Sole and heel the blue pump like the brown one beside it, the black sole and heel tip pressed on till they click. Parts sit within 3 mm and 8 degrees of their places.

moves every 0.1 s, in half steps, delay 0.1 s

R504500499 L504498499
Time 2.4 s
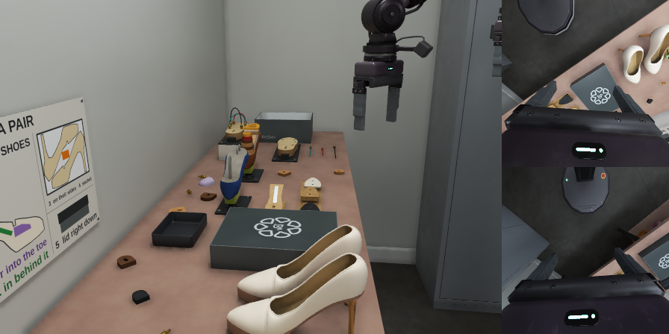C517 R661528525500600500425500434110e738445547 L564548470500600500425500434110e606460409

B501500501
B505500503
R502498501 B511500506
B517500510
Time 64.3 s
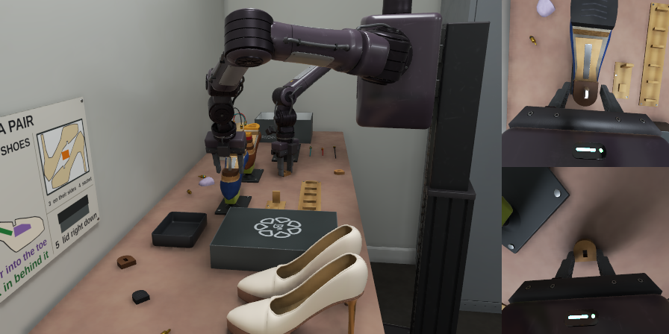C517 R530627635500600500571500571040e586515661 L482597552507593537599500483058e499502460

hold
hold
R503490499e494492498 L501490498e499502502
R503478499 L501478498e501488503
R504454489500494500500 L503460497
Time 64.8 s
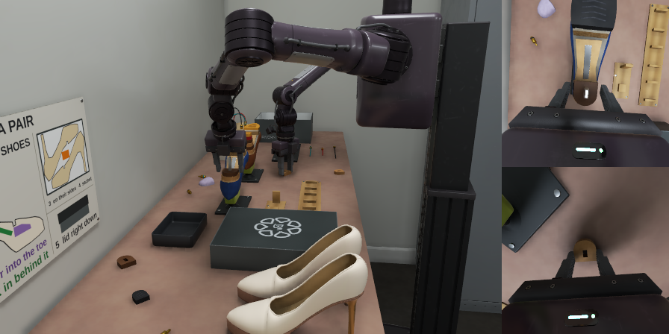C517 R530625635500600500571500571040e586513661 L482595552507593537599500483058e499501460

R511428472500482500500 L503438499
R506416449500468500500 L493438483500498500500
R494418429500454500500 L472458457500494500500
R480428415501444498500 L451486431500488500500
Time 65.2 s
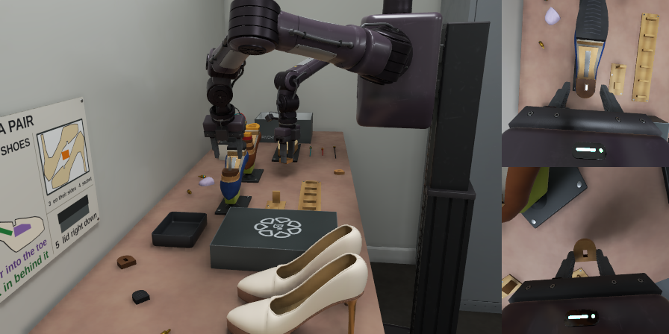C517 R531609625499600499553501585040e587507661 L479584548505593537599500485058e502496455

R470436412501440498500e433462473 L433508410500480500500
R466444413500436500500e429460466 L425522401500472500500
R465450415500434500500 L428528400500468500500
R466454417500434500500 L431528403500466500500
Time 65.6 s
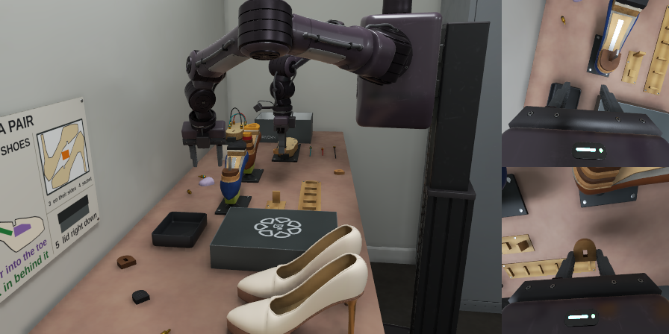C517 R523596606500600500506500600040e572499654 L463588527498593538600500505058e508499443

R463456420500434500500 L431530403500464500500
R461460422500432500500 L429530405499464502500e514514477
R457462420499432502500 L429534405499464502500
R457464420497434501500e442468432 L430534407500464500500
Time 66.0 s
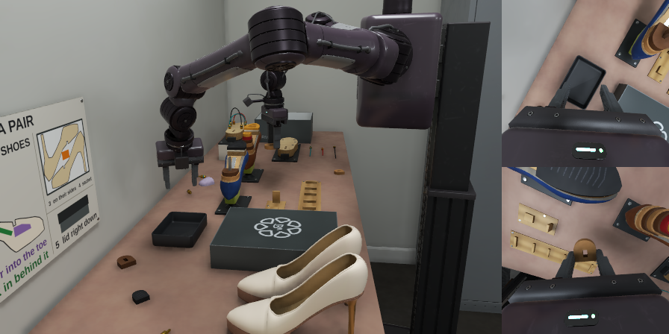C517 R514587588500600500456500590040e558493642 L447595506488593536595500532058e511503437

R455464420500434500500 L432538406500464500500e499530496
R451468418500434500500 L432538408499466502500e494536504
R447472417500436500500 L434544406497470501500e487528515
R441474419497438501500 L441544419499474502500
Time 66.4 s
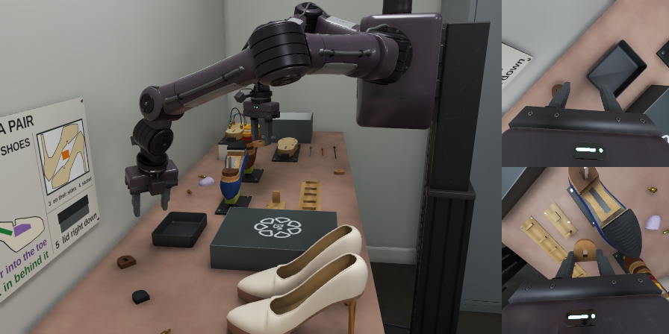C517 R501580567500600501415500552040e547486624 L430606482479593531582500557058e511509436

R436478420497440501500 L452544435499480502500
R435488430499448502500 L468538456499488502500
R437500443499460502500 L487528477
R447508463499476502500 L499516491
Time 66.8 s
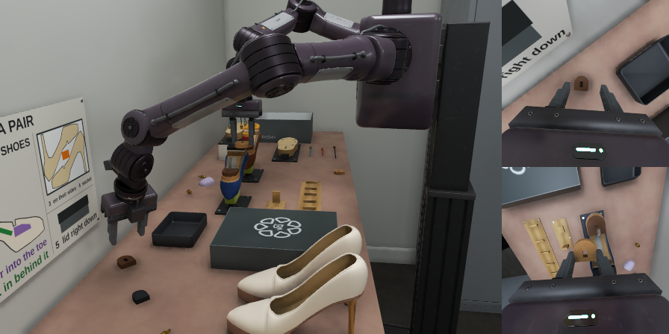C517 R488578553500600500402500521040e539485604 L424613473476593530578500563058e508514440

R465510484499490502500 L502504501
R484508499 L503498503
R497502503
R501500503500500500500
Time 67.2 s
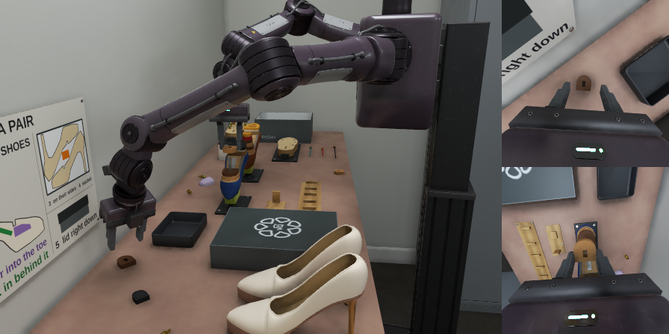C517 R482580551500600500401500517040e538487599 L424614473476593529578500563058e508515440

hold
hold
R501504503 L503510499500500500497
R501510504 L501524498500502500500
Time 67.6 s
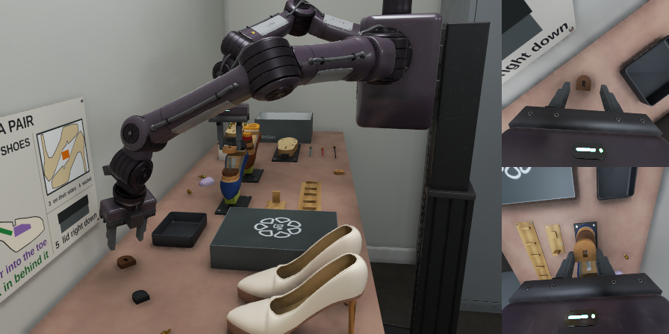C517 R482580551500600500401500517040e537487598 L424615473476593529578500563058e508515440

R501512504 L501538498500504500500
R501510503 L501544496
R503506503 L503536499
R504500501 L503524499
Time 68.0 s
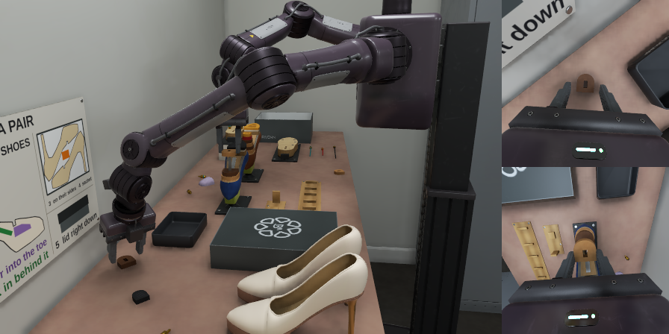C517 R482583552500600500401500517040e537489598 L423625472477593530579500561055e506520444

L504512501
L504504501
L504502501
hold
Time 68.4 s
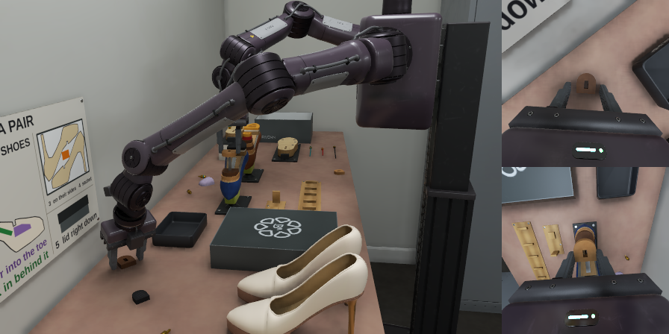C517 R482583552500600500401500517040e537489598 L423627472477593530579500561055e506522445

hold
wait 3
R507500504 L506494502
hold
R505498504
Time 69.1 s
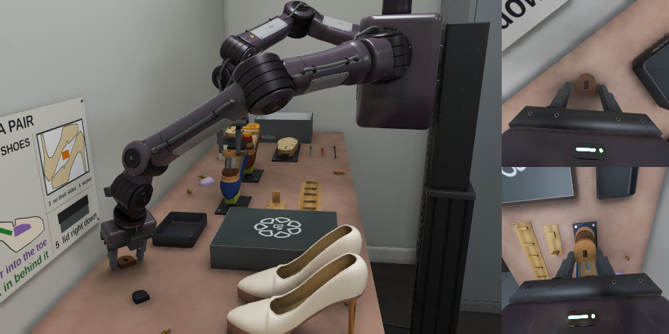C517 R482583552500600500401500517040e537489599 L423627472477593530579500561055e506521444

hold
hold
R502502501
R502506501
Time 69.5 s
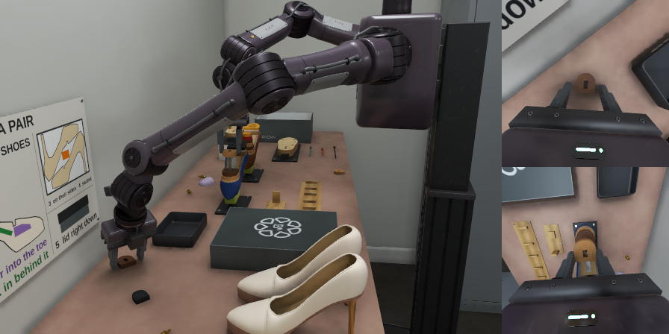C517 R482583552500600500401500517040e537489599 L423627472477593530579500561055e506521444

R502510501
R502512501
R504522501
R504532501
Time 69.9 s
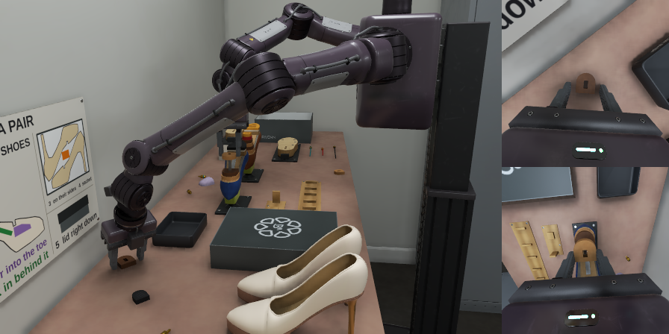C517 R482586552500600500401500517040e536491598 L423627472477593530579500561055e506521444

R504538501
R504538501
R504526501
R504512501
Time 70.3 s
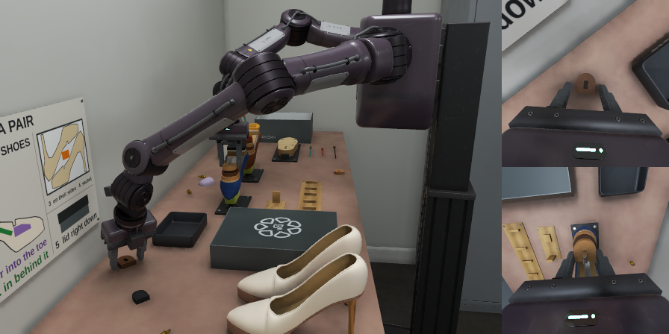C517 R482594552500600500401500517040e535495598 L423627472477593530579500561055e506521444

hold
hold
hold
R504502501500500500513 L502498501500502500473
hold
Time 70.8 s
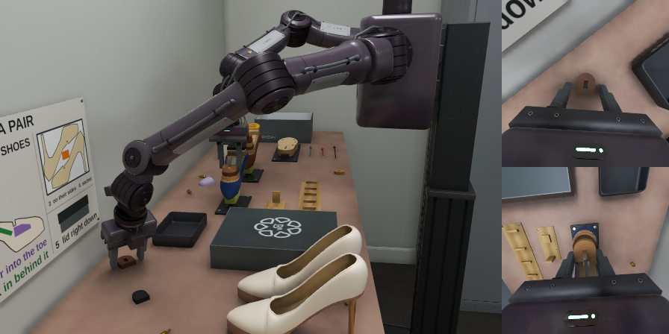C517 R482594552500600500401500517040e535495598 L423627472477593530579500561055e506521445

L504498501
hold
hold
hold
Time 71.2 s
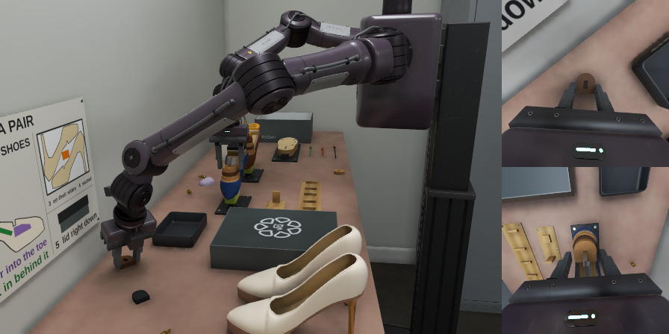C517 R482595552500600500401500517053e535496598 L423627472477593530580500561036e506521445

R504488501 L504490501
R504474501 L504476501
R503456503 L509450511500492500500
R503436503 L520424528500480500500
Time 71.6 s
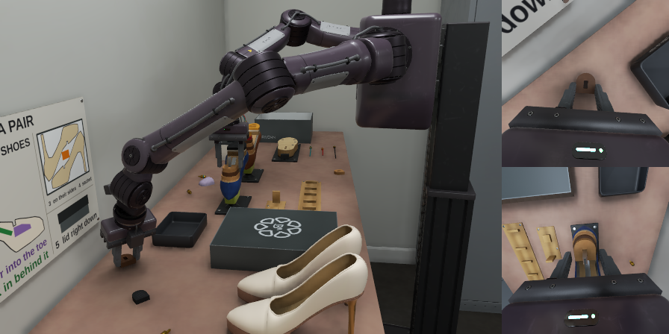C517 R482590552500600500401500517053e536493598 L424622473476593530578500563036e507518442

R516430522500504500500 L535414546500466500500
R540446558500510500500 L547420562498452499500
R565474585500518500500 L551430574498442499500
R582502597500526500500 L552440578500436500500e499480504
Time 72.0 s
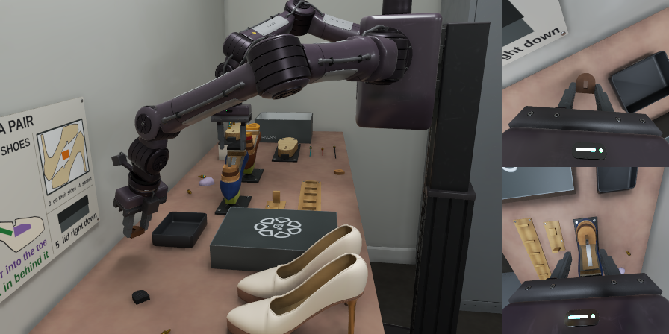C517 R489579562499600500403499524053e542485612 L432605485468593519552500585036e513512434

R591520594498532499500 L551450574501432498500
R597528587500534500500 L551454570501430498500
R599532583501536498500e560516592 L553458568501428498500
R597534581501538498500e565516583 L554460566500428500500
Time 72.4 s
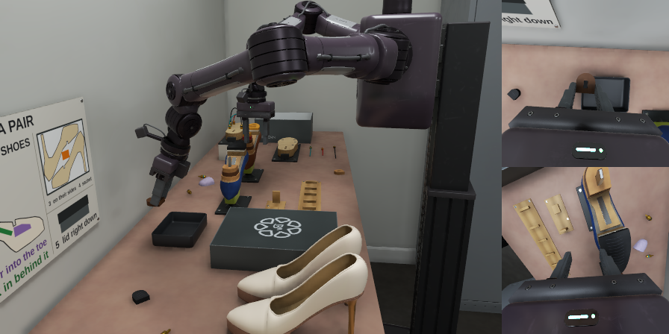C517 R510585583499600500413500548053e554487636 L443594501463593501502500600036e508508441

R597534581500538500500 L555460569500428500500e448472599
R599536582500540500500 L558462574501426498500e453454617
R599538582501540498500 L561464575501426498500e463444631
R600538580501540498500 L561466575498428499500e479436639
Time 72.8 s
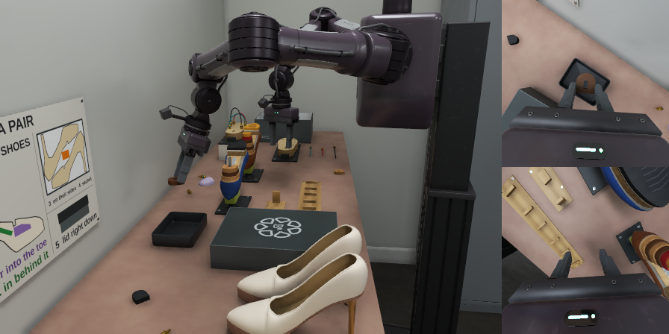C517 R528592598499600500429500570053e573493653 L454587515466593484456499590036e498499463

R599538575500540500500 L562468573498428499500e497430642
R602540574500540500500 L563468576500428500500e513436637
R602540572500538500500e645566533 L566470581502432501500e526450631
R603540570500536500500e659574515 L569474584501436498500e534466625
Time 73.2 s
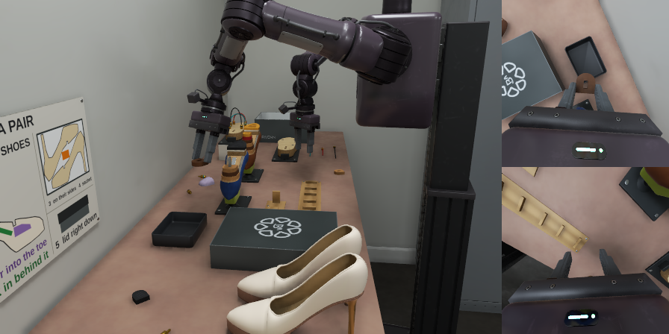C517 R550601615499600499453500588053e603505664 L467580532479592468416500554036e501485493

R604542566500534500500e668572490 L566482581501446498500e539478612
R604542562500530500500e664556464 L558492572502458501500e537488592
R601538552501526498500e641524450 L542502552502472501500e528498566
R591530543503520499500e609498450 L524512529e518504542
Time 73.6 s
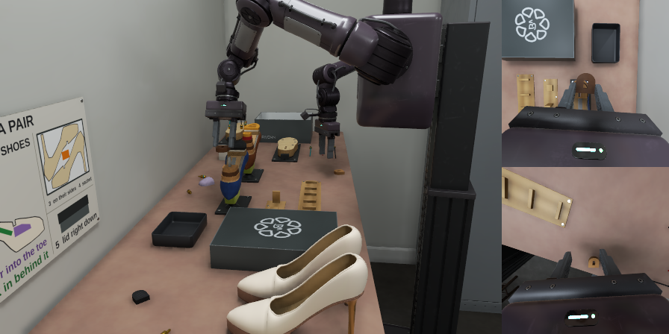C517 R573610630499600499476501597053e640516657 L480577550492592463402499520036e508481512

R567520527503512499500 L509516509501498498500e509508524
R542512512 Le504504512
R524506504500502500500 L501502498
R511502499
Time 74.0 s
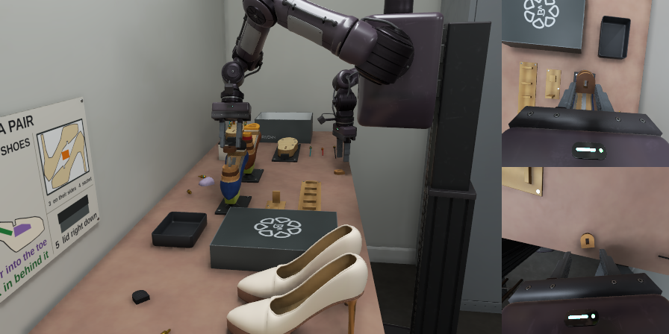C517 R586615636500600500483500599053e652515649 L482579552494593463401500517036e509481515

hold
hold
hold
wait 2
R499498496 L500500494
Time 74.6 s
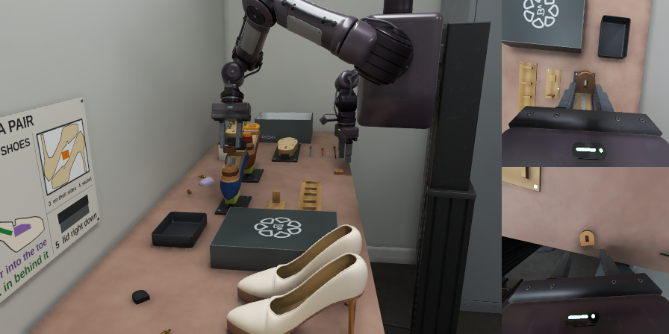C517 R586615636500600500484500599053e652515649 L482579552494593463401500517036e509481515

R497498495 L498500493
hold
hold
hold
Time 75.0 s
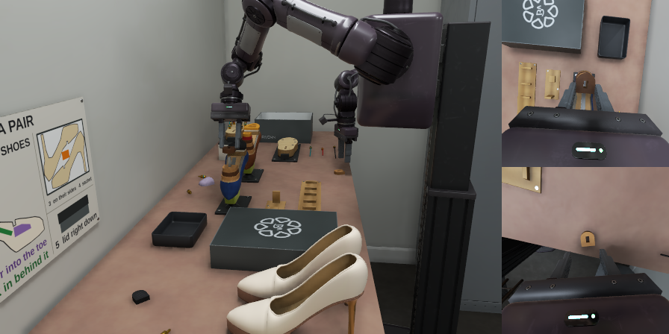C517 R586615636500600500484500599053e652515650 L482580552494593463401500517036e509482515

R498512499500498500497 L503508497
R493526502 L503514497e502504507
R489538503 L501516496e505500510
R488544504502498501500 L501512496e505500510
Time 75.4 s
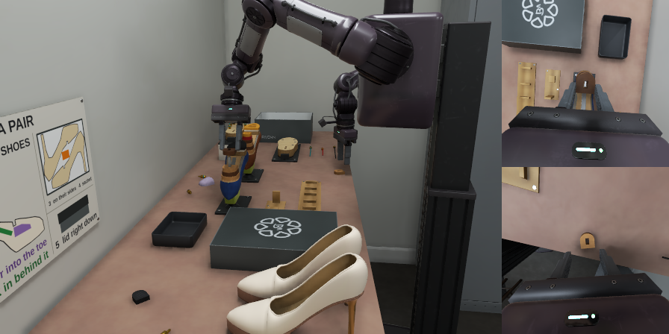C517 R584620636500600499483501598053e647515653 L482582552494593463401500517036e509482516

R495538503 L503514497e502506507
R501526498e477496513 L503516497e499512508
R501514496 L503526497e497518509
R501506498 L501536498
